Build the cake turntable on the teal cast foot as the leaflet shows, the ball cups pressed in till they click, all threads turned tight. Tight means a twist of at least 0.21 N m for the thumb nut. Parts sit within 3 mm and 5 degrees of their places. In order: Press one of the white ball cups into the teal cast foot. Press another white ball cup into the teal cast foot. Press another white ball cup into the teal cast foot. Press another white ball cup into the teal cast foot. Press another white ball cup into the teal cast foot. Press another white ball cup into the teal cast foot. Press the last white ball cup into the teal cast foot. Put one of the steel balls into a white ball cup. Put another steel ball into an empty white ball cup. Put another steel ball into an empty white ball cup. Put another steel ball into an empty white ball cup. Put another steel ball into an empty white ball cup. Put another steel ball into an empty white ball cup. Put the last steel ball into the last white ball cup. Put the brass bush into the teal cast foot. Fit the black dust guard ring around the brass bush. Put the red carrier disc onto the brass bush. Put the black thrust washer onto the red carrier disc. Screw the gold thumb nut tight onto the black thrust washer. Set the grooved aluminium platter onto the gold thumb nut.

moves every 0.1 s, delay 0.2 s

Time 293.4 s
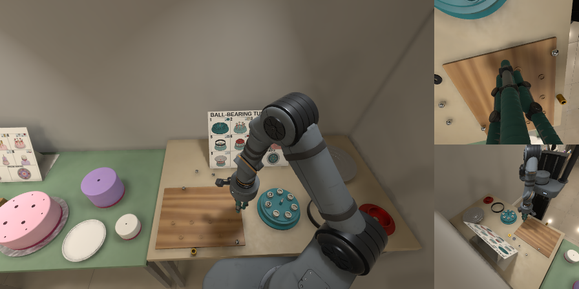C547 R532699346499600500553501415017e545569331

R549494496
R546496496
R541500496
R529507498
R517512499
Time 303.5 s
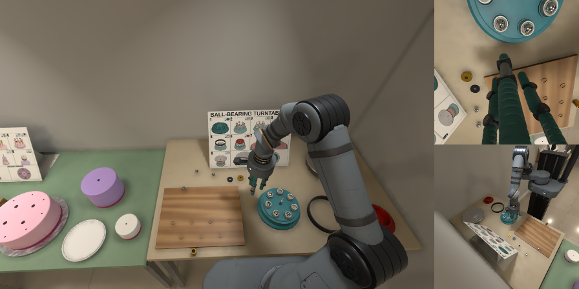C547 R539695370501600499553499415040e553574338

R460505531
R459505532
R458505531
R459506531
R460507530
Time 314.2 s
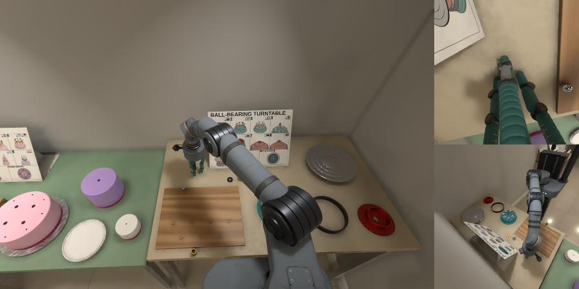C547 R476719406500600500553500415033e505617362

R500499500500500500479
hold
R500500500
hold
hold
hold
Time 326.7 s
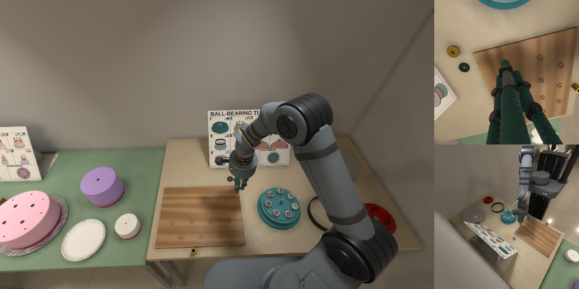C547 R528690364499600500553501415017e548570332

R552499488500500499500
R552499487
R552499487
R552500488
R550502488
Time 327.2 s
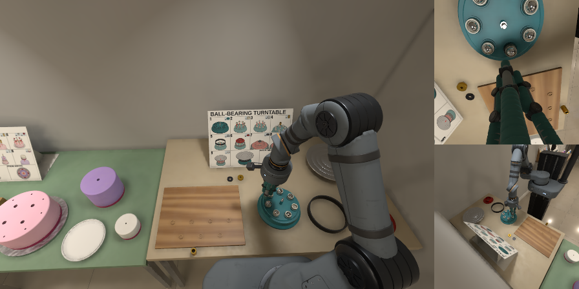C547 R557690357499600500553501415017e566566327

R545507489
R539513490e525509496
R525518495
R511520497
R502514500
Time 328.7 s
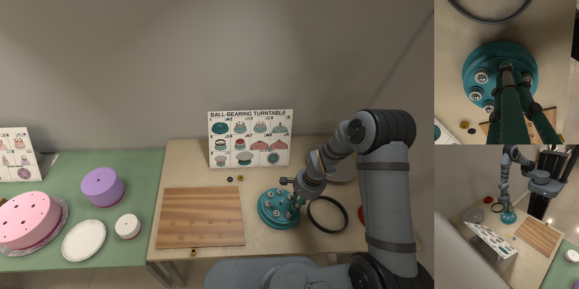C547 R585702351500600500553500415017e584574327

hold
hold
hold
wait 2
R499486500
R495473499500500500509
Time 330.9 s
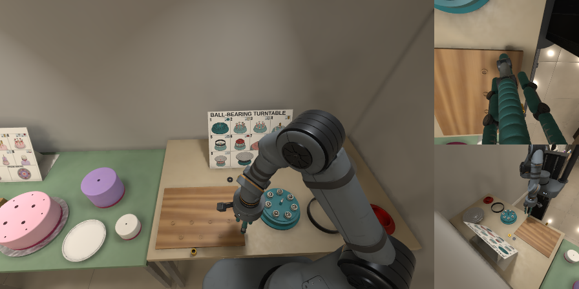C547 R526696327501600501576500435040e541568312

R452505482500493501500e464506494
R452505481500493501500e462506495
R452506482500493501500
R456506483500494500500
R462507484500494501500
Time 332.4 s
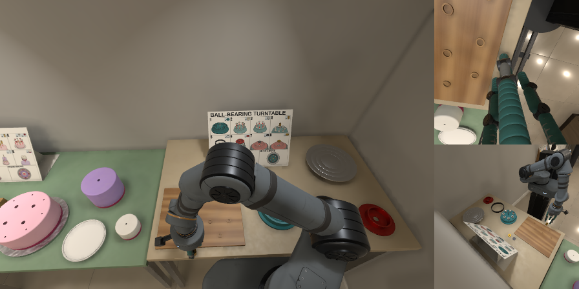C547 R481706309500600500588500453039e507580304

R500517500
R500511500
R500506500
hold
R500500500
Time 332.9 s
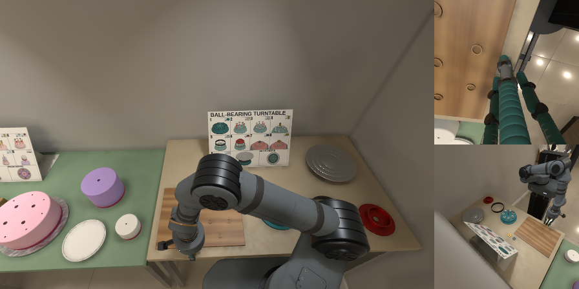C547 R481716309501600500588500453035e503588305

hold
R500500500500500500475
hold
hold
hold
hold
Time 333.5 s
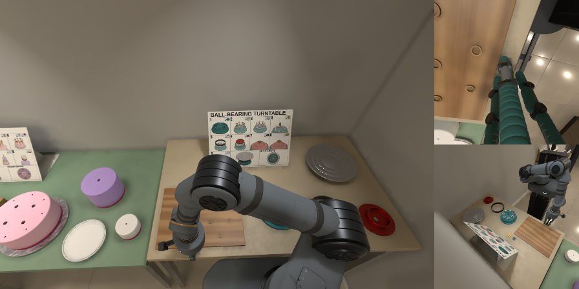C547 R481716309500600500588500453027e503588305

hold
hold
hold
R502486501
R506473503
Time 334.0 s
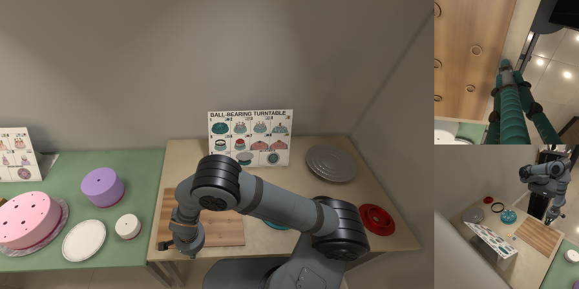C547 R481716309500600500588500453019e503588305

R519471509
R534477516
R542483521499500500500
R546488522
R546491523
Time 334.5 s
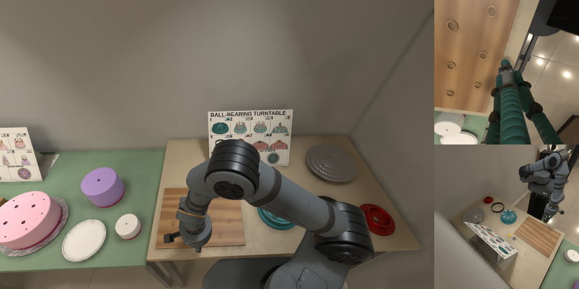C547 R489705313500600501588501453019e512578307

R546491523
R546491522
R546491522
R546491523
R546490523
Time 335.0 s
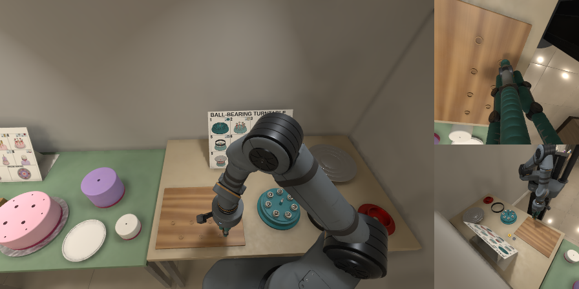C547 R513700326499600500588501453019e530570316

R546490523
R546491523
R546491523e538495504
R546491523
R546491523
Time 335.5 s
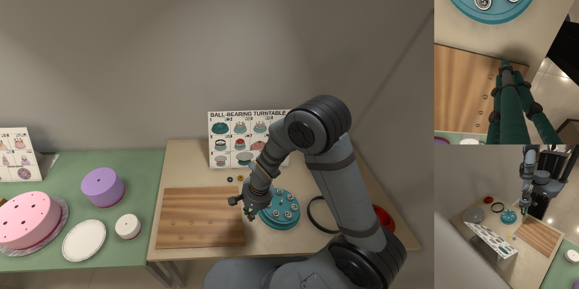C547 R541694339499600499588500453019e554564323

R545491523
R542492522
R538494520
R530499515
R521503510
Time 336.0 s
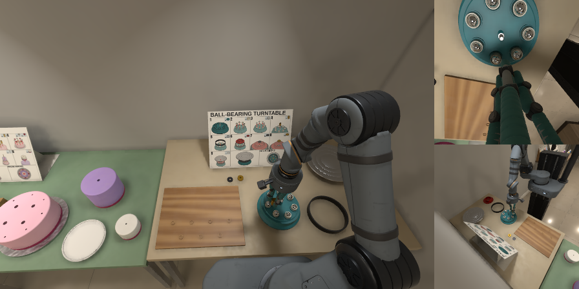C547 R562689350499600499588501453019e569563325

R510503506
hold
hold
hold
R500501500
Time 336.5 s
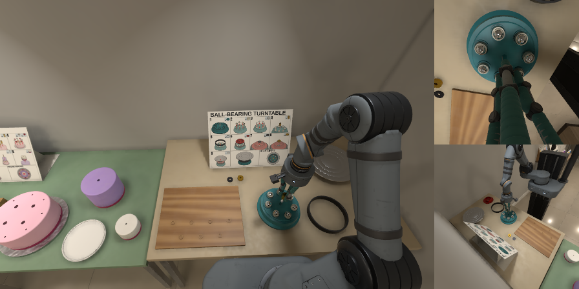C547 R572690355500600500588500453019e575564327

R500502500
R500503501
R500504501
R500505500
R500505500
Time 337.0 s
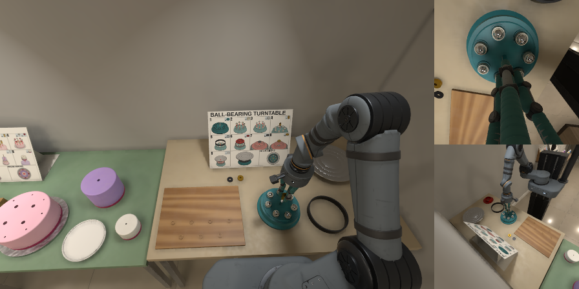C547 R572691356500600500588500453019e575565328

R500505500
R500505500
R500505500
R500505500
R500505500
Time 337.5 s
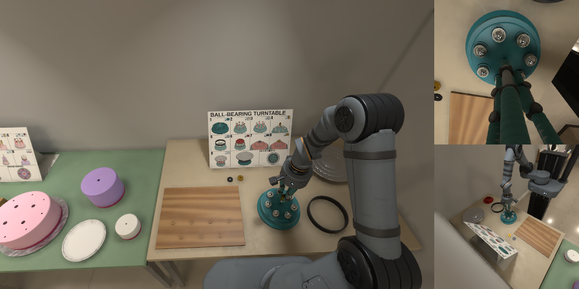C547 R572693356500600500588500453019e575567329

R500505500
R500506500
R500506500
R500505500
R500505500
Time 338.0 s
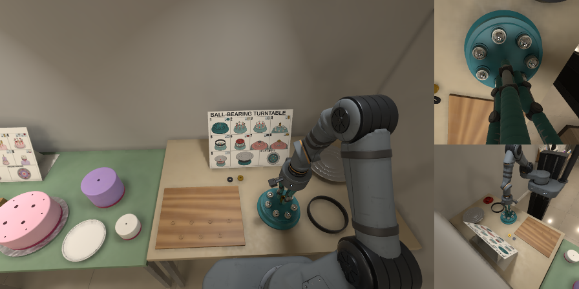C547 R572697355500600500588500453019e575569331

R500505500
R500505500
R500505500
R500505500
R500505500
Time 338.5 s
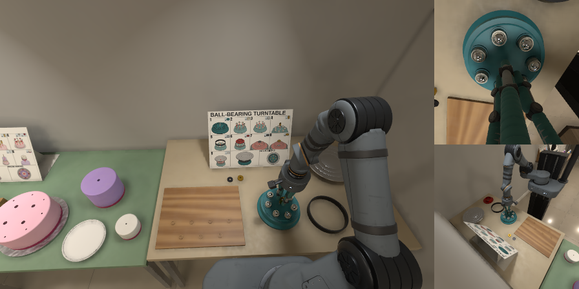C547 R572699355500600500588500453019e575571333

R500505500
R500505500
R500506500
R500506500
R500505500
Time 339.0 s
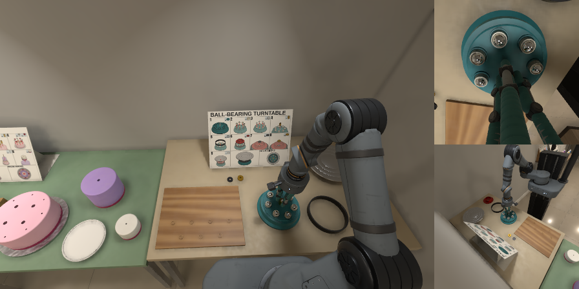C547 R572703356500600500588500453019e574574335

R500504500
R500500500
hold
hold
hold
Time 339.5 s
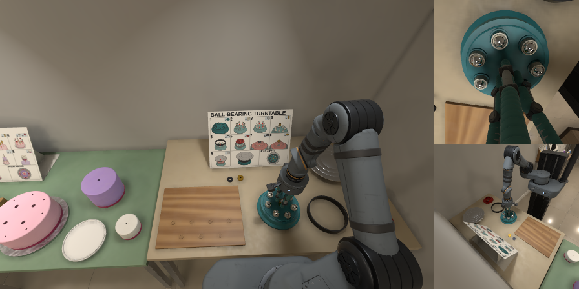C547 R572704356500600500588500453019e574575336

hold
hold
R500500500500500500514
hold
hold
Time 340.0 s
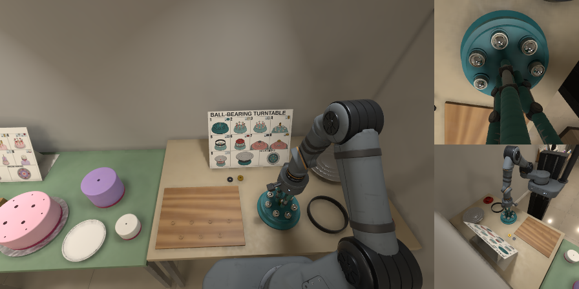C547 R572704356500600500588500453019e574574335

hold
hold
hold
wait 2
R501485500
R506472502500499500497
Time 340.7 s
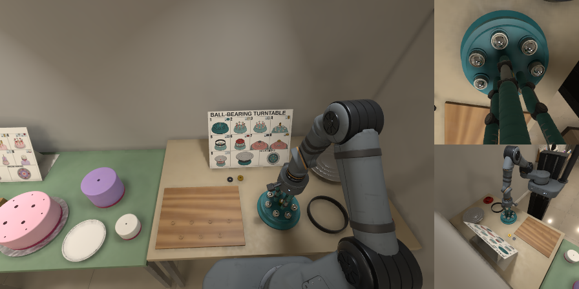C547 R572704356500600500588500453033e574575335

R521474506500496500500
R538486510500492500500
R548500514500491500500
R552510515499491500500
R552513515500491499500
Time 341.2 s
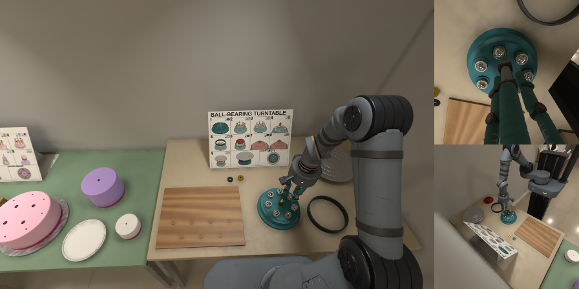C547 R583694359500600500592501460030e581568330

R550513514501490499500
R547514513501491499500
R543515512500492499500
R533515510500494499500
R521514507501496499500
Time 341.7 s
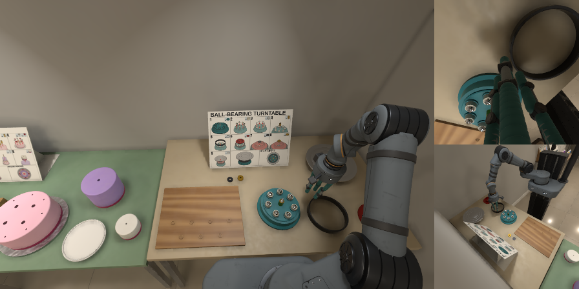C547 R612702367499600499597501478030e601580336

R510509503
hold
hold
hold
R500512500
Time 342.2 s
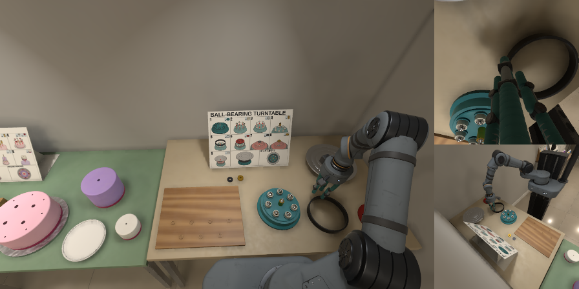C547 R618706369500600500598500481030e605584337

R499523499
R499524499
R500518500
R500509500
hold
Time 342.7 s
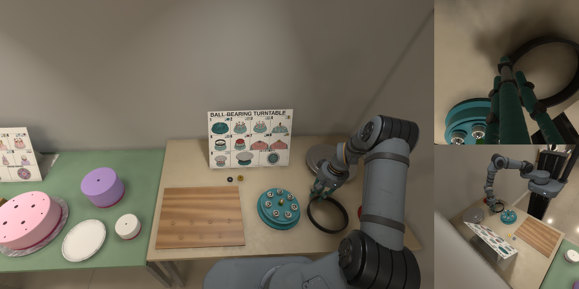C547 R618714368500600500598500481030e606590339

R500500500
hold
R500500500500500500476
hold
hold
hold
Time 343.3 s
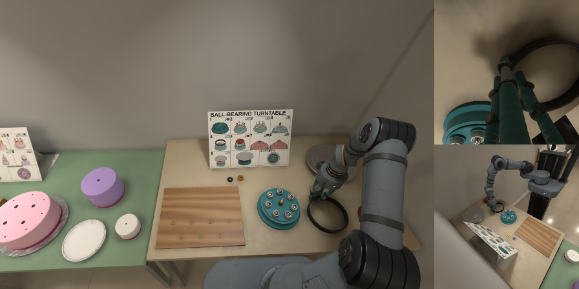C547 R618716368500600500598500481029e606591340

hold
hold
hold
R500500500500500500497
R500500500500500500497
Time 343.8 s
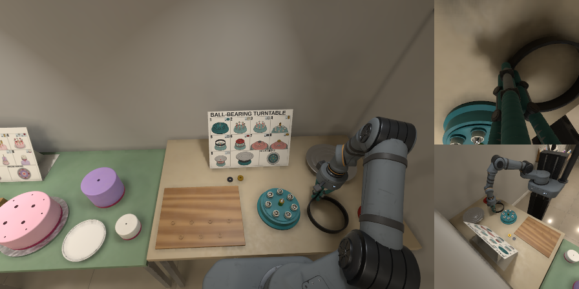C547 R618716369500600500598500481009e606591340

R500500500500500500497
R500500500500500500497
R500500500500500500497
R500500500500500500497
R500500500500500500497
R500500500500500500497
R500500500500500500497
R500498500500500500497
R500486500500500500497e498490492
R499471500500500500497
R497458500500500500497
R492452500500500500497
R480455503
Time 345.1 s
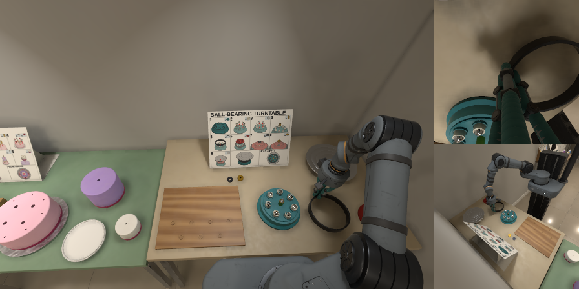C547 R617710369500600500598500481009e605587337

R467464504
R455478506
R449490507
R447497507
R447499507499499501504
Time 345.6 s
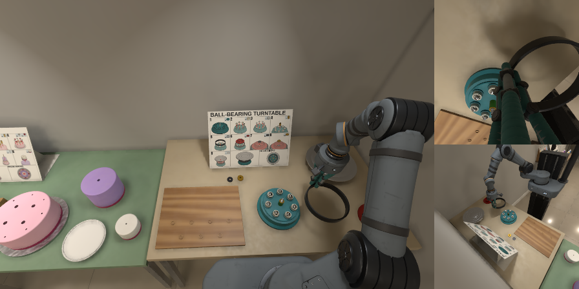C547 R604689370500600501598500481009e594571332

R447501506e469500509
R448504506e469502509
R455512505e473509511
R464519505
R479523503
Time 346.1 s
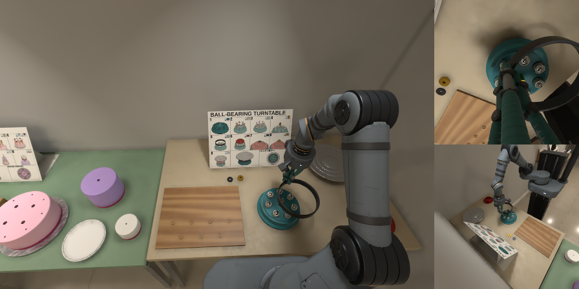C547 R576689374500600500598500481009e577569337

R491522501
R498514500
hold
hold
hold
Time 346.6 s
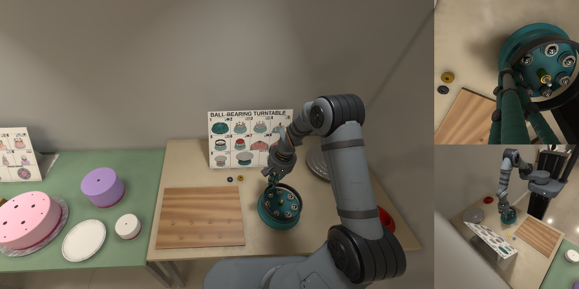C547 R565700375500600500598500482009e569576343

hold
R501501500
R501503500
R500504500
R500505500
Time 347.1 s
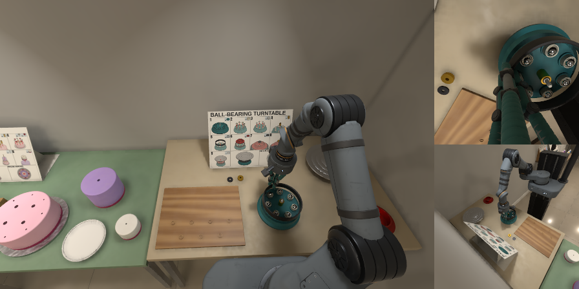C547 R565700375500600500598500482009e570576343

R500505500
R500505500
R500505500
R500505500
R500505500
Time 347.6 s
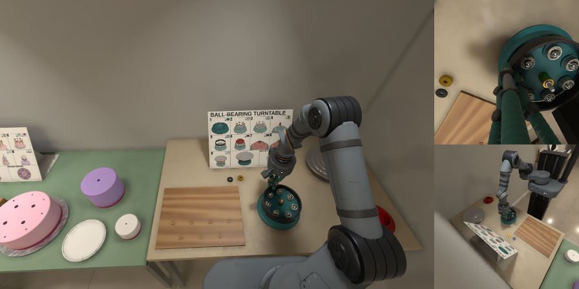C547 R565703375500600500598500482009e570578344

R500505500
R500505500500501499500
R500505500
R500500500500500500500
hold
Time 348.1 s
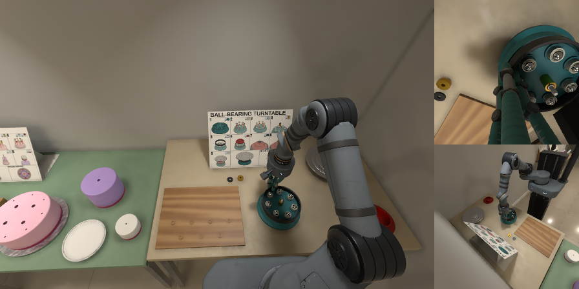C547 R565705375500600500598500481009e569580346

hold
hold
hold
hold
R500500500500500500513
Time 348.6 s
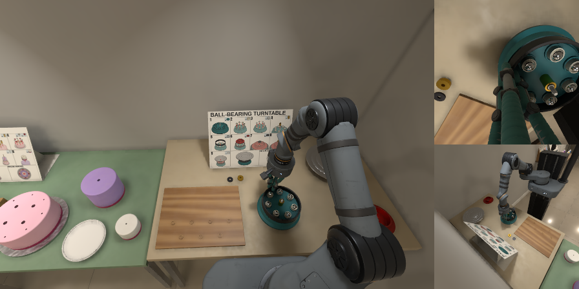C547 R565705375500600500598500481009e569580345

hold
hold
hold
hold
hold
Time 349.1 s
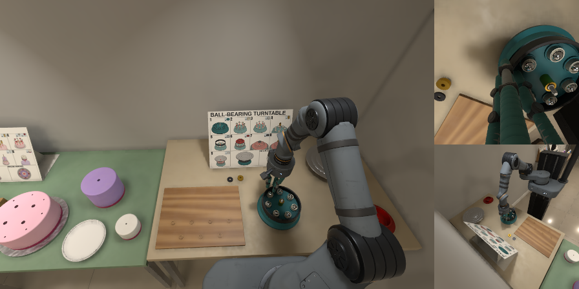C547 R565705375500600500598500481022e569580345

R502486500
R506474499500500500540
R521476494500500500540
R538485489500500500540
R548495487500500500540
R550501486500500500540
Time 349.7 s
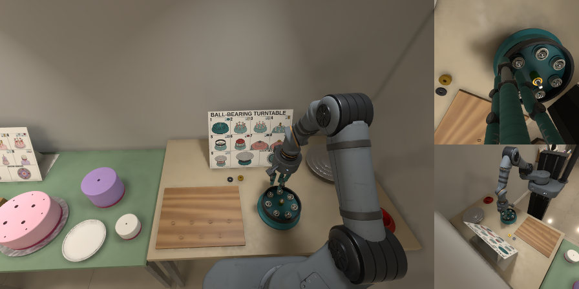C547 R574696373500600500598500481036e576573340

R549504486500500500540
R549504486499501500540
R549504486499501500540
R550504487500500500536
R550504487
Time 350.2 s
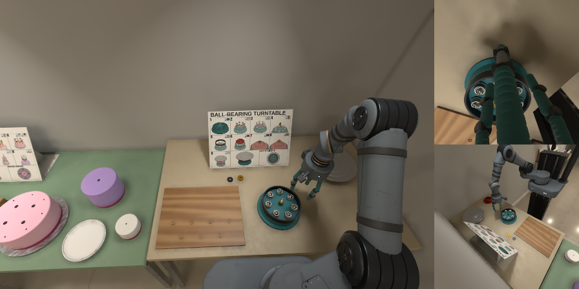C547 R601697365499600500598500481080e594574334

R550504486
R549504486
R549504487
R550504487e529512484
R550503486
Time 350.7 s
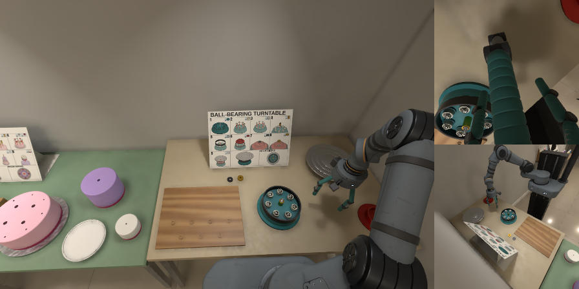C547 R625699359499600500598501481107e608577329

R549503486
R549504487
R549505488
R549505487
R546505487
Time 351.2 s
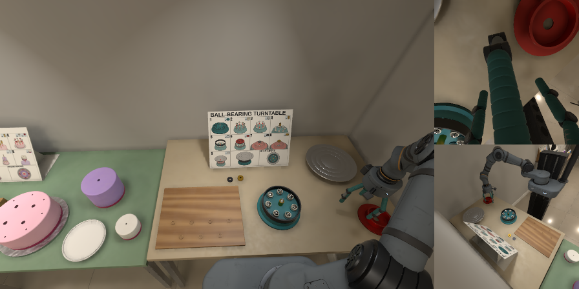C547 R655702351499600500598501481107e627586320

R540505489
R530508492
R520510495
R510507498
hold
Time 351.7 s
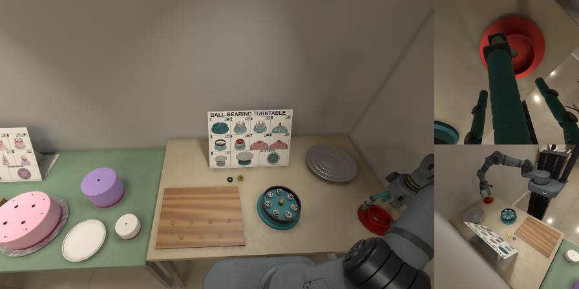C547 R674706346499600500598501481107e637597316

hold
hold
R504509499
R508518497
R506522497
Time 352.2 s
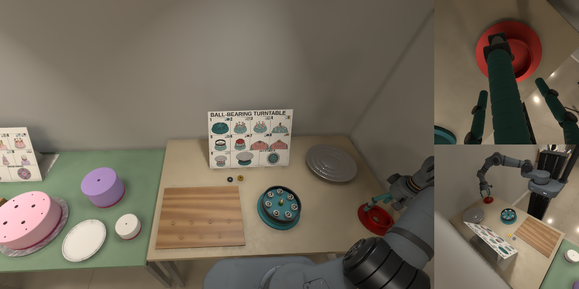C547 R675706346500600500598500481107e637597316

R503520499
R501516500
R500511500
R500506500
hold
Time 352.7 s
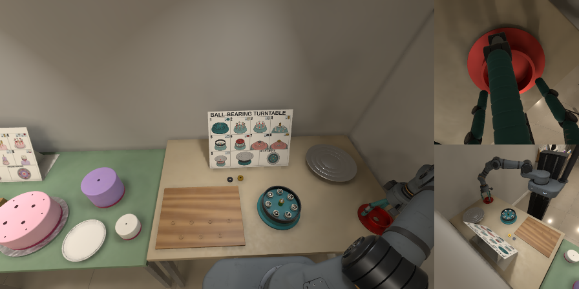C547 R677716345499600500598501481107e640606317

hold
hold
R500500500500500499473
hold
R500500500500500500500
hold
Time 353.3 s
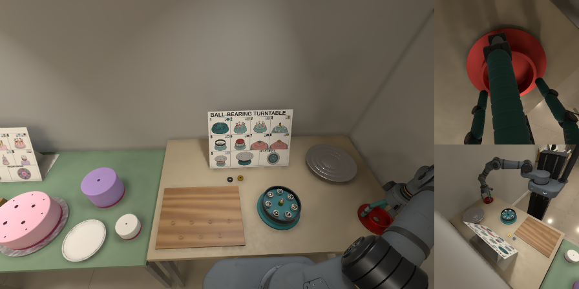C547 R677717345500600500598500481106e639607317

hold
hold
hold
hold
hold
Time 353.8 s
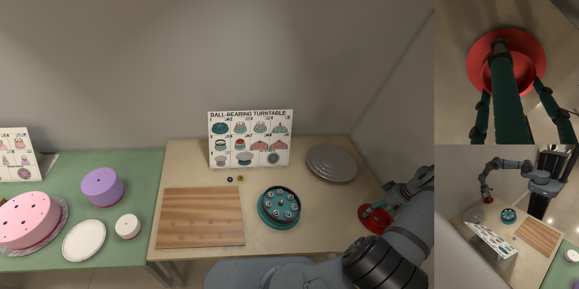C547 R677717345500600500598500481090e640607317

hold
R499487500
R498472500
R490460501
R478458502e485461496
R465468504e479463497
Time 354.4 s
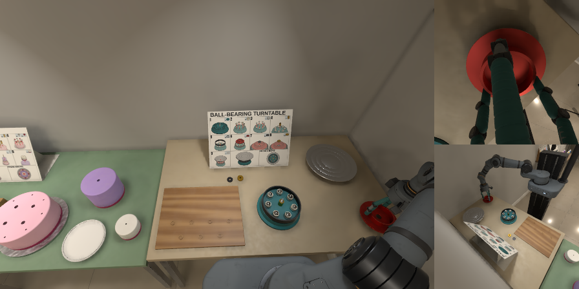C547 R676710345500600500598500481090e638602316

R454480505
R450489505
R449492506
R449494505
R448494505
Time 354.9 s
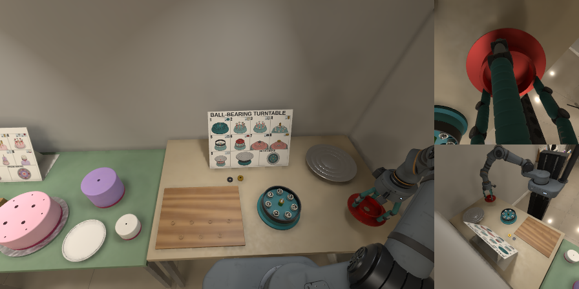C547 R655698347501600501598499481090e627583316

R448493505
R449493506
R449494506
R449494505
R449494505e469490505
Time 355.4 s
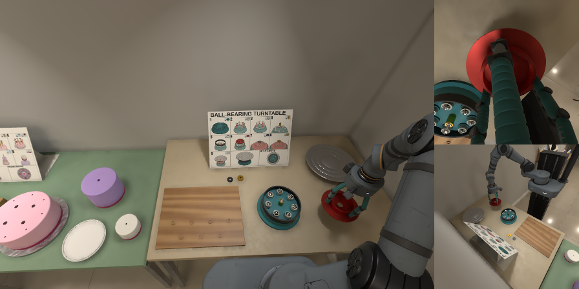C547 R627695350501600501598499481090e612572320

R449493505
R449493505
R449494506
R449495506
R450495506
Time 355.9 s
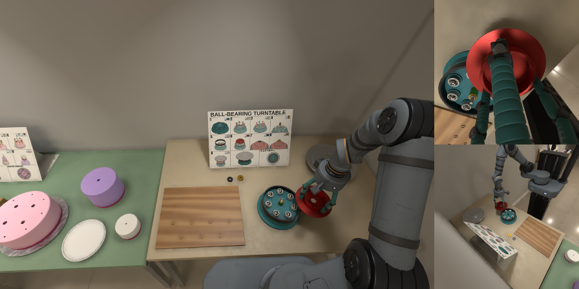C547 R599691353501600501598499481090e594566324

R453498505
R459502504
R472508503
R485512501
R494509500
